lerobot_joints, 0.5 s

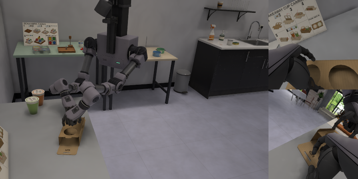R joints 27 -5 83 -145 89 129, 543 -14 30, -3 15 -99, 50 86 12, 16, tips 16 25 109, 23 68 110, 5 44 74, -11 40 66, -27 37 60. L joints 57 -7 54 21 -83 -19, 709 104 97, -14 -18 -97, -85 53 2, 50, tips 15 -2 124, 24 -90 126, 5 -43 74, -11 -40 66, -27 -38 60. Torso joints 362. Base. Camera 1591 843 855, -84 -35 -42, -42 90 9
{"right_j1.pos": 27.1, "right_j2.pos": -4.8, "right_j3.pos": 83.0, "right_j4.pos": -144.9, "right_j5.pos": 88.9, "right_j6.pos": 129.4, "right_grip.pos": 17, "right_thumb_x.pos": 15.7, "right_thumb_y.pos": 24.7, "right_thumb_z.pos": 108.7, "right_index_x.pos": 22.8, "right_index_y.pos": 68.0, "right_index_z.pos": 109.8, "right_middle_x.pos": 5.0, "right_middle_y.pos": 43.6, "right_middle_z.pos": 74.2, "right_ring_x.pos": -11.3, "right_ring_y.pos": 40.4, "right_ring_z.pos": 66.1, "right_little_x.pos": -27.0, "right_little_y.pos": 37.4, "right_little_z.pos": 59.6, "left_j1.pos": 57.3, "left_j2.pos": -7.5, "left_j3.pos": 54.0, "left_j4.pos": 21.3, "left_j5.pos": -83.4, "left_j6.pos": -19.5, "left_grip.pos": 52, "left_thumb_x.pos": 15.1, "left_thumb_y.pos": -1.9, "left_thumb_z.pos": 124.4, "left_index_x.pos": 24.5, "left_index_y.pos": -90.5, "left_index_z.pos": 125.8, "left_middle_x.pos": 5.0, "left_middle_y.pos": -43.4, "left_middle_z.pos": 74.4, "left_ring_x.pos": -11.3, "left_ring_y.pos": -40.0, "left_ring_z.pos": 66.2, "left_little_x.pos": -27.1, "left_little_y.pos": -37.8, "left_little_z.pos": 59.7, "t1.pos": 362.3, "forward.pos": 0.0, "left.pos": 0.0, "turn_left.pos": 0.0}

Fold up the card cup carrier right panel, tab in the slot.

{"right_j1.pos": 25.5, "right_j2.pos": -4.5, "right_j3.pos": 80.6, "right_j4.pos": -144.6, "right_j5.pos": 85.7, "right_j6.pos": 127.0, "right_grip.pos": 17, "right_thumb_x.pos": 15.8, "right_thumb_y.pos": 24.1, "right_thumb_z.pos": 108.2, "right_index_x.pos": 22.7, "right_index_y.pos": 68.2, "right_index_z.pos": 109.8, "right_middle_x.pos": 5.0, "right_middle_y.pos": 43.8, "right_middle_z.pos": 74.1, "right_ring_x.pos": -11.3, "right_ring_y.pos": 40.5, "right_ring_z.pos": 66.5, "right_little_x.pos": -27.1, "right_little_y.pos": 37.4, "right_little_z.pos": 58.9, "left_j1.pos": 54.8, "left_j2.pos": -7.4, "left_j3.pos": 53.3, "left_j4.pos": 21.3, "left_j5.pos": -80.6, "left_j6.pos": -20.9, "left_grip.pos": 52, "left_thumb_x.pos": 15.2, "left_thumb_y.pos": -1.5, "left_thumb_z.pos": 124.3, "left_index_x.pos": 24.5, "left_index_y.pos": -90.4, "left_index_z.pos": 125.7, "left_middle_x.pos": 5.0, "left_middle_y.pos": -43.4, "left_middle_z.pos": 74.0, "left_ring_x.pos": -11.3, "left_ring_y.pos": -40.0, "left_ring_z.pos": 66.1, "left_little_x.pos": -27.1, "left_little_y.pos": -37.0, "left_little_z.pos": 59.2, "t1.pos": 362.3, "forward.pos": 0.0, "left.pos": 0.0, "turn_left.pos": 0.0}
